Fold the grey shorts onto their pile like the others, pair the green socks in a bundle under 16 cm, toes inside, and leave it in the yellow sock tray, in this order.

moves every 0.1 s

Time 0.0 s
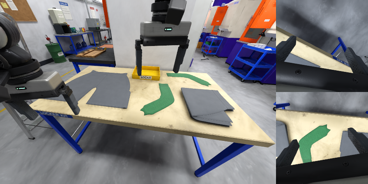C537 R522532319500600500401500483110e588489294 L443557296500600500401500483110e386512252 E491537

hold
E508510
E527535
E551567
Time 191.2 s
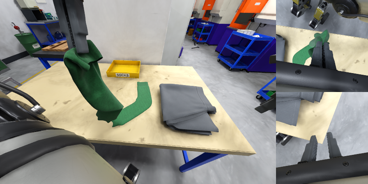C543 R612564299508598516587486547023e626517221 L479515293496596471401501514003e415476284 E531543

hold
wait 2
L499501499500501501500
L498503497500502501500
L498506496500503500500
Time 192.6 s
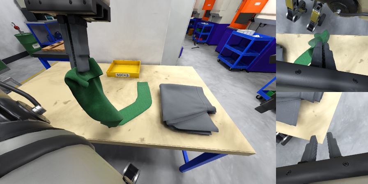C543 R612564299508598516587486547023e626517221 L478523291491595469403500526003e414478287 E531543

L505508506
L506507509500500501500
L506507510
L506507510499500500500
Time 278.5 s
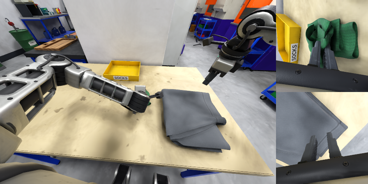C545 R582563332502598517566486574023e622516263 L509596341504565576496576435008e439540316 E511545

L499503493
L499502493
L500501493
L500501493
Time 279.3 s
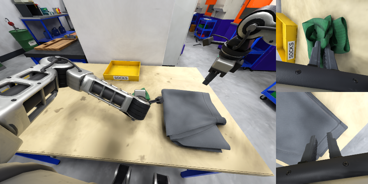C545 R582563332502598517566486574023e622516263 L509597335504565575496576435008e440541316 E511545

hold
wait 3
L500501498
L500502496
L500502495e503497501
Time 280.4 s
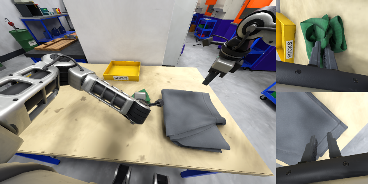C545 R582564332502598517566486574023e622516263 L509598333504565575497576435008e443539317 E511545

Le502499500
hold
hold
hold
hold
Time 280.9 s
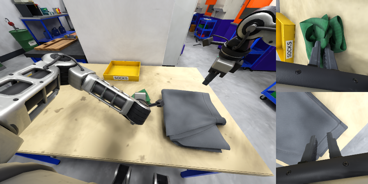C545 R582564332502598517566486574023e622516263 L509598333504565575496576435008e443539317 E511545

L499499501499500500514
L499497501499500500515
L499495499499500500500
L500493496
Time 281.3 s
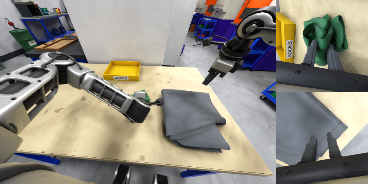C545 R582564332502598517566486574023e622516263 L508597332504567575496575434023e442538317 E511545

L500492492498500501500
L500492488497500501503
L500491489498500500500
L499490491497500500505
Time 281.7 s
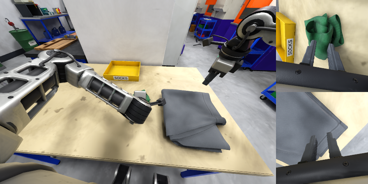C545 R582564332502598517566486574023e622516263 L508593328504569572496572431031e443537317 E511545

L497490494495500500500
L496490496493500501505
L495490497492501501500
L494490497491501501505
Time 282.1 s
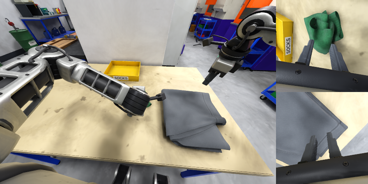C545 R582564332502598517566486574023e622516263 L506588326504576564495564424041e439533317 E511545

L494489497491501500500
L494489496492501500504
L493489496492501501500
L493490497491501501505
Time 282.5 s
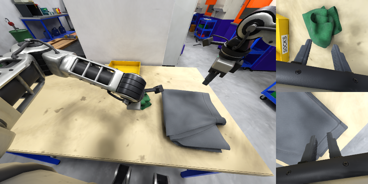C545 R582564332502598517566486574023e622516263 L504584324504584554493554416050e433530315 E511545

L493491497491501501500
L493490497492500501506
L493490498493500502500
L493491498494501503506
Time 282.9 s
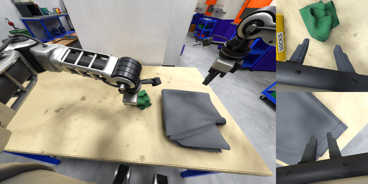C545 R582564332502598517566486574023e622516263 L501580323503590544491544411062e429527314 E511545

L492492500494501504500
L492491501494500504505
L491491502494500504500
L491492503494500504506
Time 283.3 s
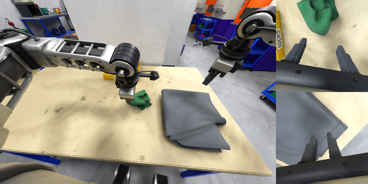C545 R582564332502598517566486574023e622516263 L497576324498594535488535407073e427524313 E511545

L491492505494500504500
L491492505494500504505
L490492506494500504500
L490492507494501504506
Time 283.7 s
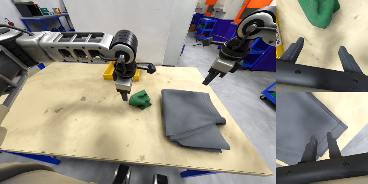C545 R582564332502598517566486574023e622516263 L493573326493596528486527405078e425522312 E511545

L490493507494501504500
L490493507494500504504
L491494507495500504500
L492495507496500503500
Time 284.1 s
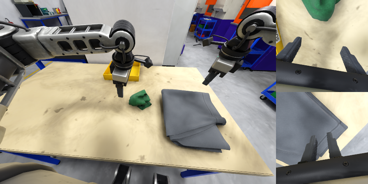C545 R582564332502598517566486574023e622516263 L489569329487597518484516403088e424521312 E511545

L494496505497500502500
L495497504498500502500
hold
L500500501499500501503
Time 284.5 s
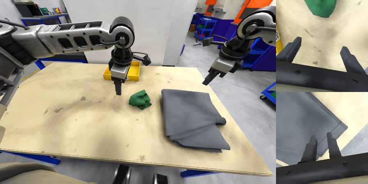C545 R582564332502598517566486574023e622516263 L487568330485598516484513402088e424520312 E511545

L500500500500500500500
hold
hold
hold
L503501501
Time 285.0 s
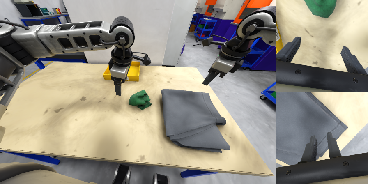C545 R582564332502598517566486574023e622516263 L487568330485598516484513402091e424520312 E511545

L506503502499500499503
L510505503498500498500
L513506504498500498504
L515508505497500498500
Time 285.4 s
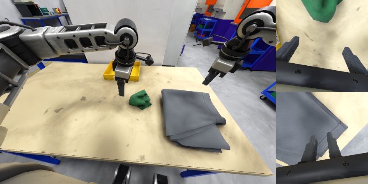C545 R582564332502598517566486574023e622516263 L491570332487598514484512402098e427521313 E511545

L517510506497499497504
L517511506497499496500
L516511505497500496504e509504503
L515512505497500497500
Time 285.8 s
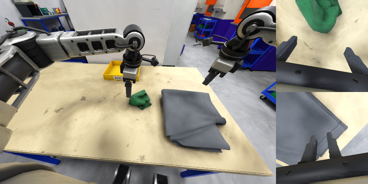C545 R582564332502598517566486574023e622516263 L498575334492599509486507401106e432524315 E511545

L515512506498499497504
L514513506497499497500
L513513505497500497500
L513513505498500497500
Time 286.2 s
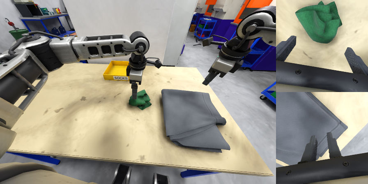C545 R582564332502598517566486574023e622516263 L504580337496600504487503401110e437527316 E511545

L512514505498500497500
L510514505498500498500
L507513504498500498500
L506510503
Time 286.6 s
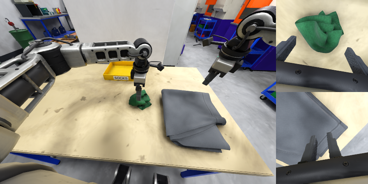C545 R582564332502598517566486574023e622516263 L509586339499600501487501401110e440531317 E511545

L504506502499500499500
L502503500
hold
L500500500
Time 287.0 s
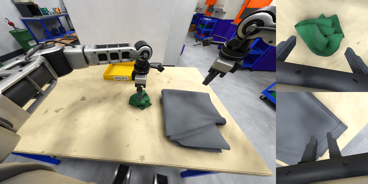C545 R582564332502598517566486574023e622516263 L510588339500600500487500401110e441532317 E511545

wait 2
L500502500500499500500
L500505500
L500506500500498500500
L500506500
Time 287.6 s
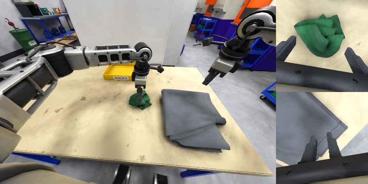C545 R582564332502598517566486574023e622516263 L510590339500600500489500401110e441533317 E511545

L499506500500499500500
L499506500500499500500
L500505500500498500500
L500506500
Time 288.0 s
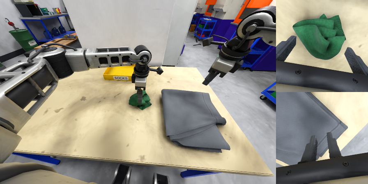C545 R582564332502598517566486574023e622516263 L509592339500600500491500400110e441534317 E511545

L500506500500499500500
L500506501500499500500
L500505501500498500500
L500505500
